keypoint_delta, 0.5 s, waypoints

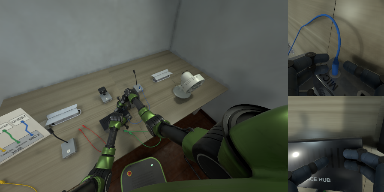R -221 805 474, -23 97 3, 76 16 64, 27, tips 0 -22 129, 12 21 130, -12 21 131. L -142 846 400, 42 73 53, -58 67 -47, 25, tips 0 22 129, 12 -20 130, -12 -20 130. Base. Camera 1630, 0 78 63, 100 0 0

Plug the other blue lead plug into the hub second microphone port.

R503489500493498495501501502t500500500i500500500m500512507 L494485491498504498503498502t500501500i500499501m500500500 B500500500
